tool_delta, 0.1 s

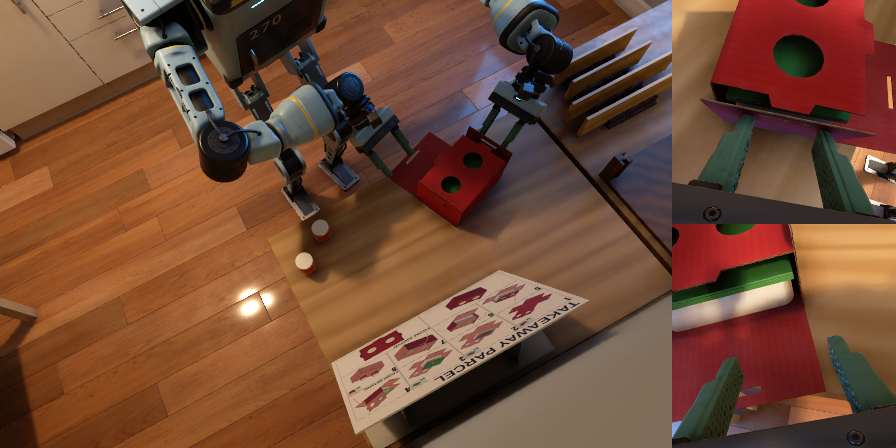R 36 987 575, 56 64 -53, -69 0 -72, 67. L 253 965 604, -49 70 -52, -73 0 69, 47. Base. Camera 1038, -10 91 39, 99 11 0

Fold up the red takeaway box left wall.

R500500500 L506500506 B500500500
